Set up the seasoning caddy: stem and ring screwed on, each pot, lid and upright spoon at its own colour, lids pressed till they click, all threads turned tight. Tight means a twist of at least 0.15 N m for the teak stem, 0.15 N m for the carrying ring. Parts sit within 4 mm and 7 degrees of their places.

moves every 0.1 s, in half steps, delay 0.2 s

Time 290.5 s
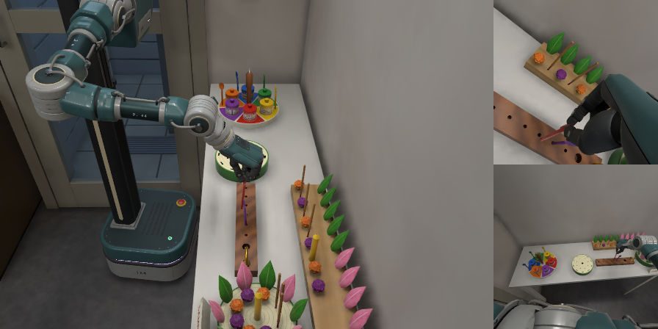C540 R501673441499600500600501504000t515536624i517551625m507545563r490542556l478542551e395614444

R506492581501480498500
R510500596501476498500
R512500603501474498500
R511502605502474499500
R511502605502474499500
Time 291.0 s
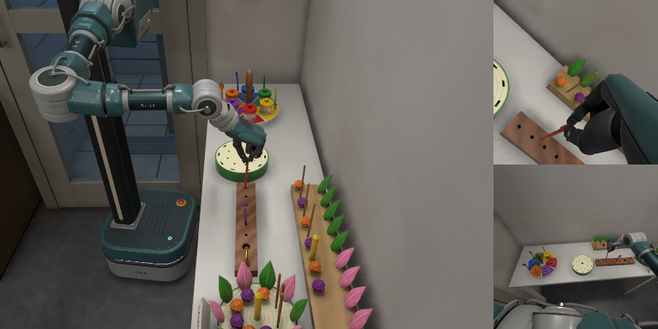C540 R503670462501600500598499522000t515536624i517551625m507545563r490542556l478542551e398618445

R511502605501472498500
R511500607501472496500
R511502607503474497500
R510502605502474499500
R511502605501474498500
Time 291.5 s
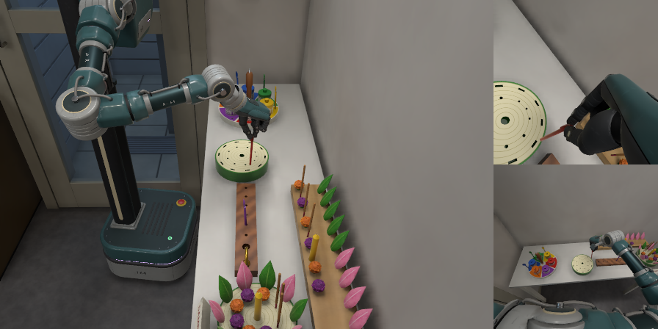C540 R506670490503600502589497545000t515536624i517551625m507545563r490542556l478542551e408633449

R511502605501474498500
R511502605502474499500
R511500605502472499500
R511500605501472496500
R510502605501474496500
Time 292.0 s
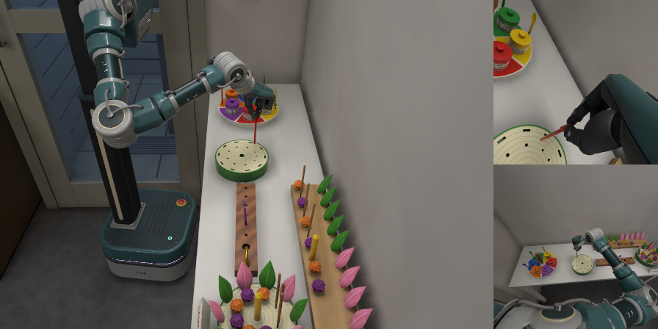C540 R509671515503600504577495564000t515536624i517551625m507545563r490542556l478542551e420643456

R510502605502474499500
R511502605502474499500
R511506605501474498500
R511512601501474496500
R508524581501480498500
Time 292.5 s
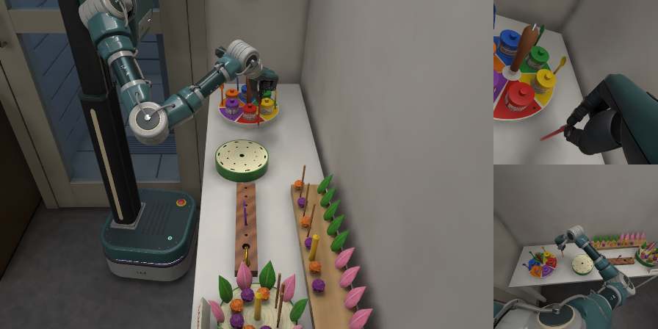C540 R512672543504600506558493581000t515536624i517551625m507545563r490542556l478542551e437652469

R503532555501486498500
R500530529
R499522512
R498512506
hold
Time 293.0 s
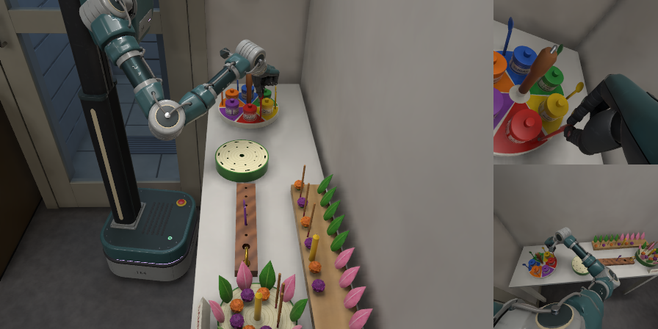C540 R513678559504600507547492588000t515536624i517551625m507545563r490542556l478542551e445657480

hold
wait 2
R502498501
R502500501
R501504502
R499506504t503512496i502489496r500501500
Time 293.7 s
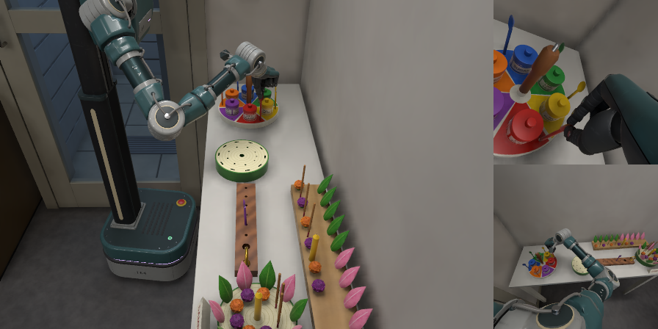C540 R514679559505600507547492588000t515536624i517551625m507545563r490542556l478542551e445657481

R497506503
R498504501
R498504501
R498504501
R498506501
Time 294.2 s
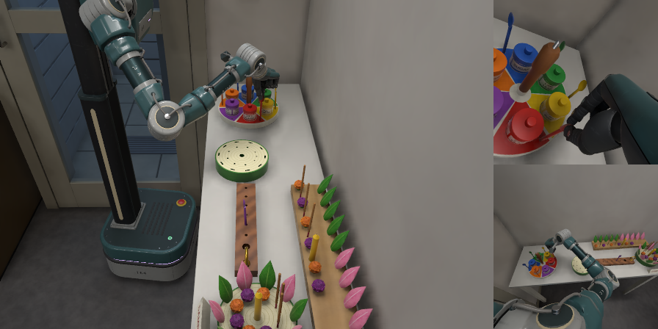C540 R514681559505600507547492588000t515537624i517552626m507545563r490543556l478542551e444658481

R499506502
R498506501498500501500
R498508501
R498508501
R498508501
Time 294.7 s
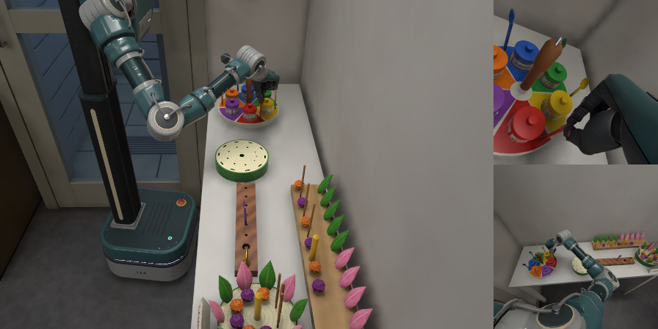C540 R514682559504600506547493588000t515537624i517552626m507545563r490543556l478542551e444658481

R498498501
hold
R499500502
hold
hold
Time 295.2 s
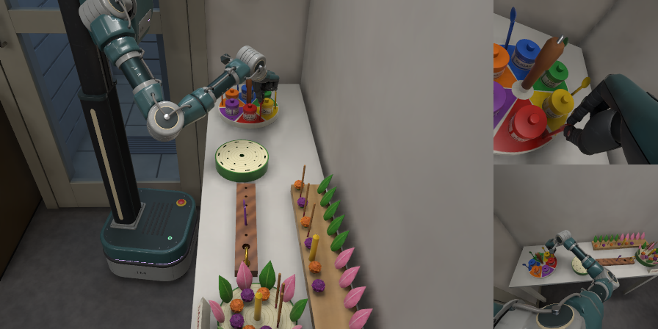C540 R514683559504600506547493588000t515537624i517552626m507545563r490543556l478542551e444658481

hold
R498504501
R498506501
R498506501500500500500
hold
R498506501500500500500
hold
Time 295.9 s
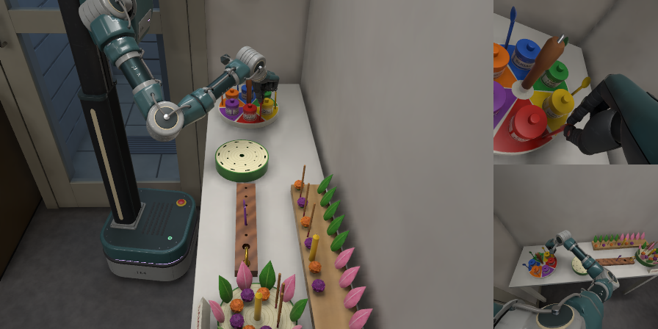C540 R514683559504600506547492588000t515537624i517552626m507545563r490543556l478542551e444658481

R499500502
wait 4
R498500501
hold
hold
hold
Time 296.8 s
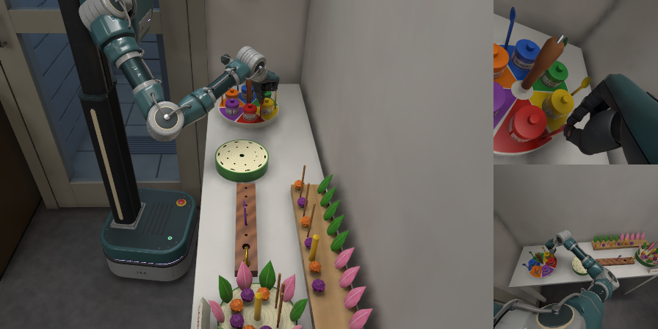C540 R514683559504600506547492588000t515537624i517552626m507545563r490543556l478542551e444658481

Rt502509498i501491497
Rt501503499i501497499
Rt500499500i500501500
R499500502i500502500
Rt500499499i499503500
Rt500499499i499505500
Rt501496499i499511500m500500502r500499501l500499501
Rt501489500i498523499m500499506r500498504
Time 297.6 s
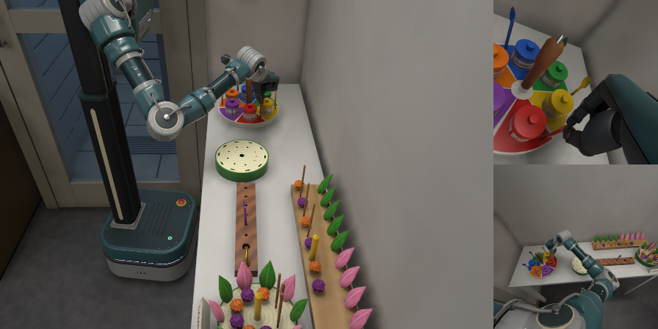C540 R514683559504600506547493588000t515533624i517551625m507545563r490543556l478542551e444658481

Rt500489501i498519499m500498507r500499504l501498505
Rt499494501i499509500m500498505r500499507l500499504
Rt499501500i500499500m500499504l501499506
Rr500499505
Rt500502500m500500502r500500502l501499503
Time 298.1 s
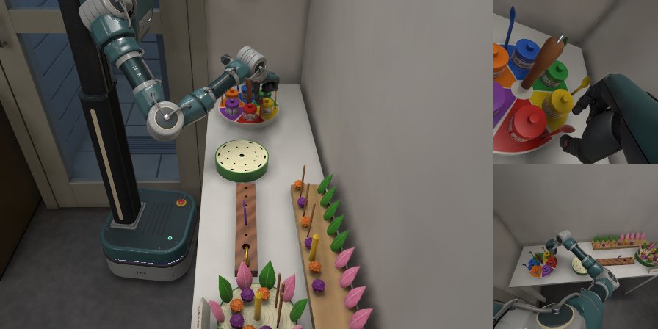C540 R514683559504600506547493588019t515523624i515571626m507543570r490541562l478540555e444658481

Ri500499500m500500502r500500501
Rl500500501
Rm500501502l500500501
R497500495500502500500
R498502477500506500500
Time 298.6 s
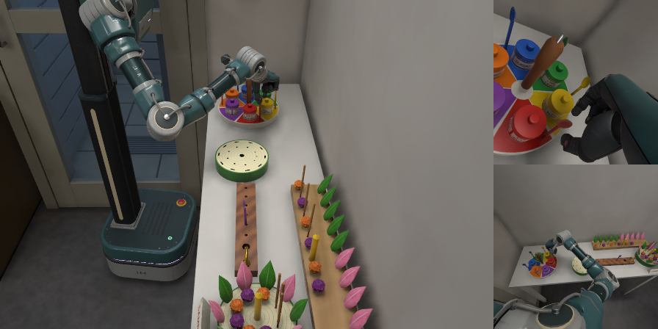C540 R514683559504600506547492588015t515525624i515569625m507542573r490540566l479539559e444658481

R499502452500510500500
R500498429500516500500
R501494415499522502500
R502492405499524502500
R502492399498524501500
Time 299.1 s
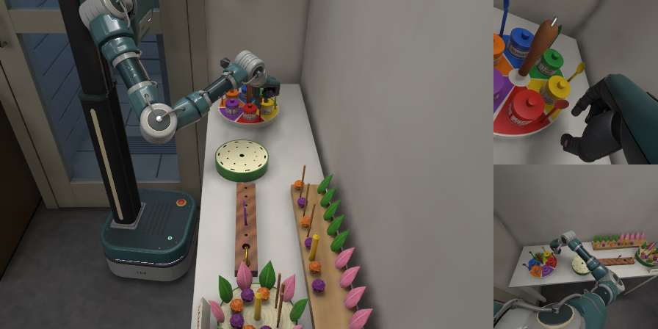C540 R514683549504600506553492584015t515525624i515568625m507543574r490540566l479539560e439657476

R503490395498524501500
R501490396499524502500
R499490396499526502500
R497492395498526501500
R494492396498526501500
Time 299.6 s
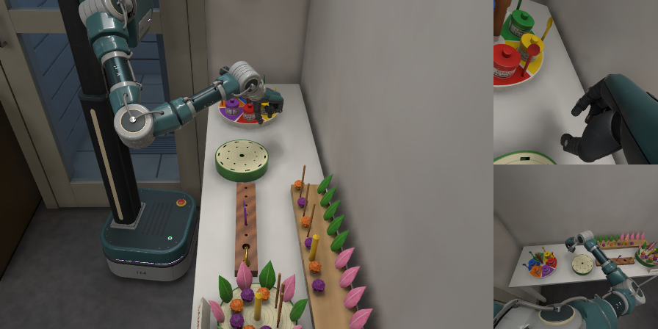C540 R516681519504600505573494568015t515525624i515568625m507543574r490540566l479539560e425648461

R490490397498524501500
R486490396499524504500
R484490398499526502500
R479490398498526501500
R475490399498524501500
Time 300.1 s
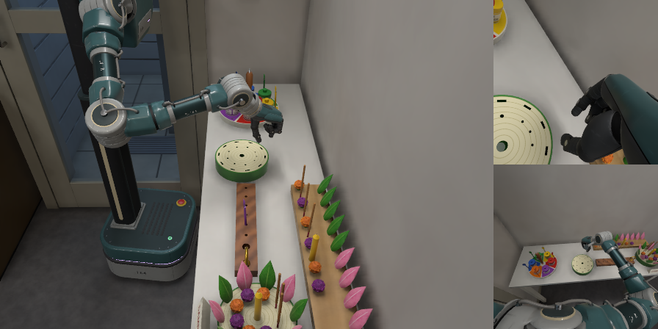C540 R514679490502600503587496550015t515525624i515568625m507543574r490540566l479539560e413638452

R472490401498524501500
R470490400499524502500
R468490401499526502500
R466490401498526501500
R465490403497524503500
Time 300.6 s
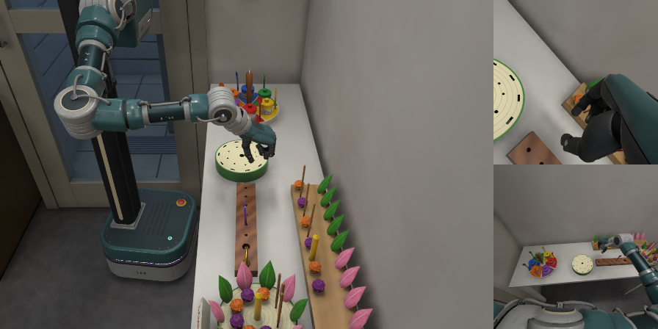C540 R508677462502600502596498528015t515525624i515568625m507543574r490540566l479539560e402625446

R467492405499524504500
R470496415499522502500
R476502433498516499500
R483512458498510499500
R490516478498506501500
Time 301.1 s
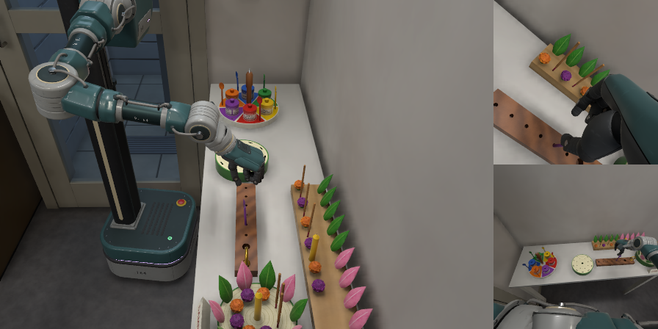C540 R500675437500600501600500507015t515525624i515568625m507543574r490540566l479539560e396609443

R493512494
hold
R497498503500500500500
hold
hold
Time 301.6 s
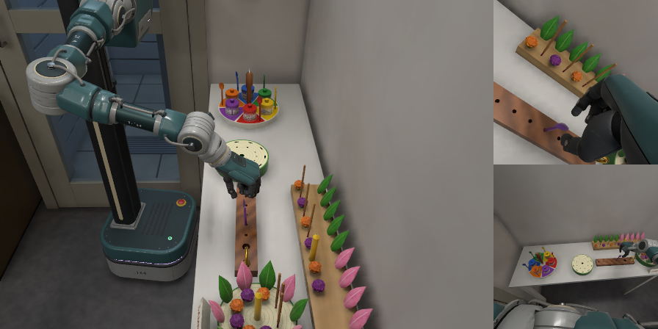C540 R499678432499600500600501503015t515525624i515568625m507543574r490540566l479539560e396610443

R505512504t500504500i500496500
R512526503t500505500
R509530505t500505500i500495500
R503524503t500504500i500495500
R499514504t500504500i500495500
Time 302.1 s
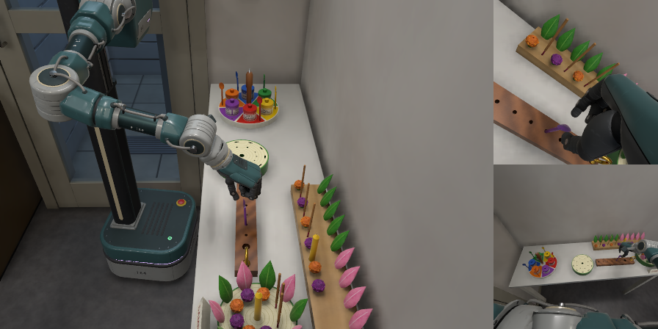C540 R500681432499600500600501503011t515528624i515566625m507543574r490540566l479539560e397616444

R497504503t500504500i501495500
Rt500504500i501495500
Rt500504500i501495500
Rt500504500i500495500
Rt500505500i500495500
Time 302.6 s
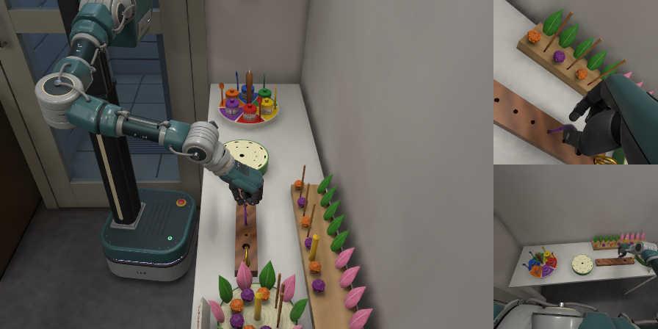C540 R501685432499600500600501503001t515534624i516559626m507543574r490540566l479539560e398620445

Rt500505500i501495500
Rt500503499i500496499
Rt501507497i502492496m500500498r500500499l500500498
Rt501511496i502489495m500500497r500500497
Rt501512496m500500497l501500497
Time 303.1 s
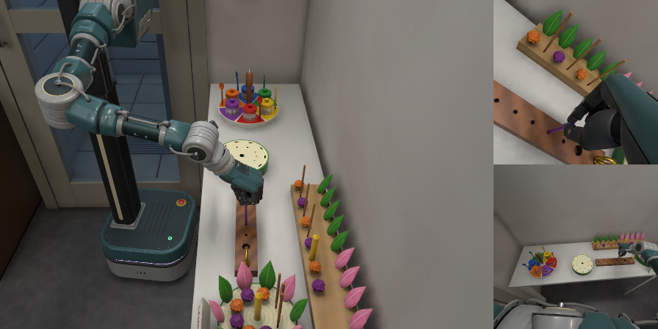C540 R501684432499600500600501503000t515538625i516554626m507543574r490540566l479539560e398620445

Ri501489496m500500497r500500497
R497496503m500500497r500500497l501501497
R497488503t502511496i502489496m500500497
R498476501m500500497r500500497l500500498
R498458501m500500497r500500497l500500498
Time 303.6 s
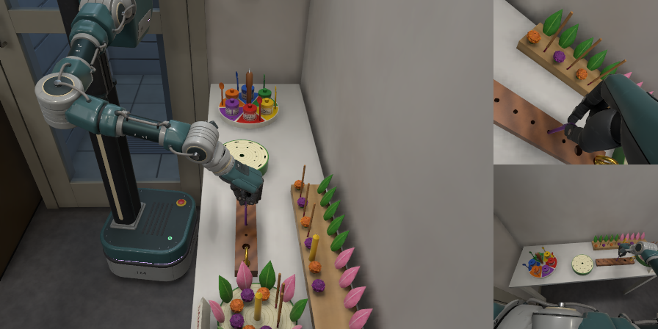C540 R501684432499600500600501503000t515538624i516554625m507543570r490540562l479539556e398620445

R497448503
R499452504m500500497r500501498l500501498
R497466503
R498480501
Rm500501499r499501499l500501499
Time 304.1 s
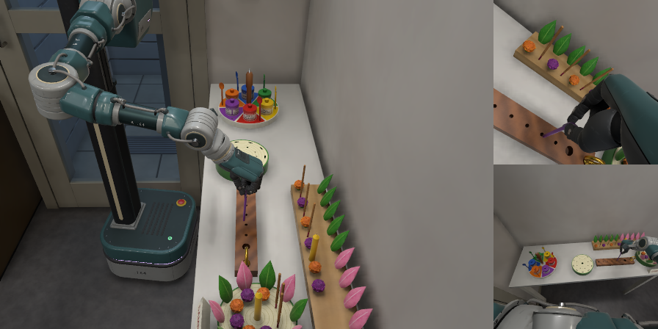C540 R501674432499600500600501503000t515539624i517554625m507544565r491541558l479540552e397611443

hold
hold
R499498504m500501499r500501499e499516502
Re498540506
Re497564512
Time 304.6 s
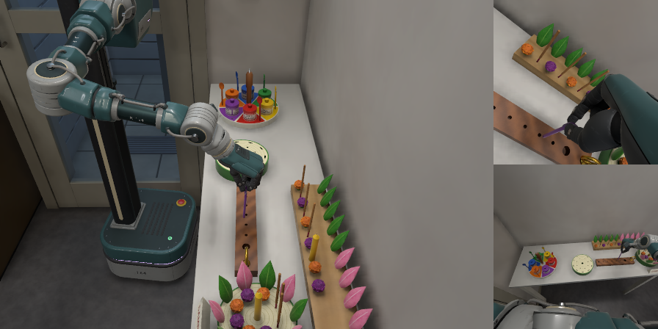C540 R501672432499600500600501503000t515539624i517554625m507545563r490542556l478541551e397611443

Re498576516
Re503578520
R497498503e508576523
Re512568524
hold
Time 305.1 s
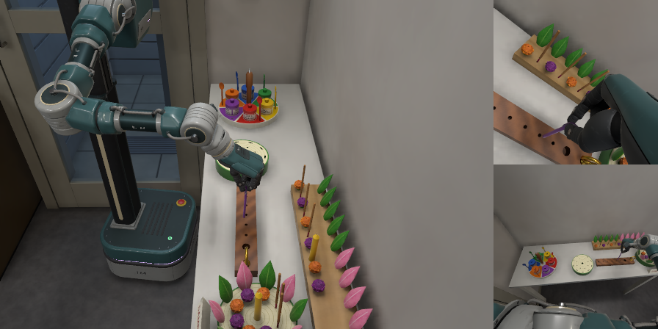C540 R501672432500600500600500503000t515539624i517554625m507545563r490542556l478541551e397629448

hold
hold
R491500523500494500500
R487500546500488500500
R480498571500482500500
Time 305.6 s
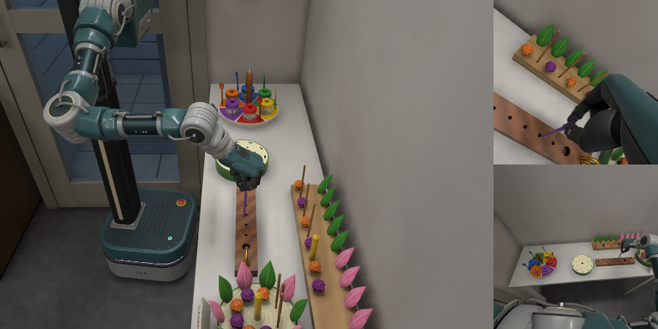C540 R501672432500600500600500504000t515539624i517554625m507545563r490542556l478541551e398634449

R475496588501476498500
R473498602502472499500
R471498608502470501500
R471498610500470500500
R470498612500470500500
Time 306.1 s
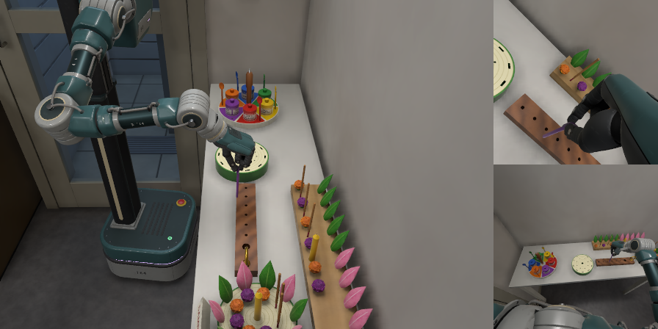C540 R494672457500600501596500527000t515539624i517554625m507545563r490542556l478541551e391637451

R472500613502468501500
R476500612502468501500
R480498613502470499500t503511497r500501500
R484498614502470499500
R488498613502470501500
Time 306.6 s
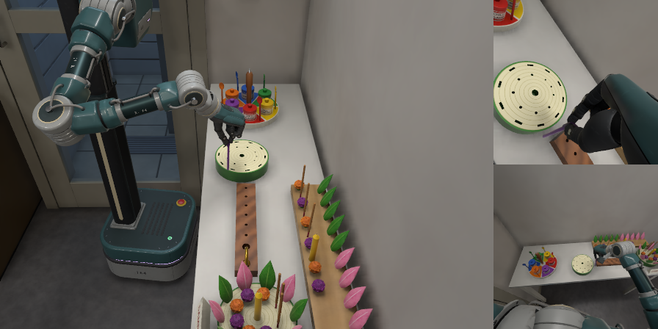C540 R487672486500600501585499553000t515539624i517554625m507545563r490542556l478541551e390639452

R492498614502470501500e545518504
R496498615502470499500e556536516
R500500616502470499500e566546525
R503498613502468499500e576552534
R507498614502468501500
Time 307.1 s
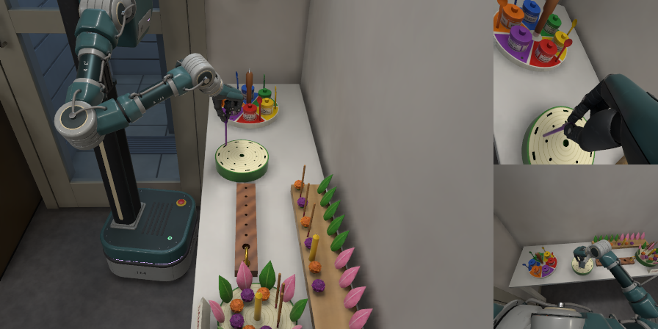C540 R485672513500600502569498572000t516539624i517554625m507545563r490543556l478541551e399643454

R507498614500470500500
R509498615501470498500
R509502615502470499500
R508508610502472499500
R506520589500478500500
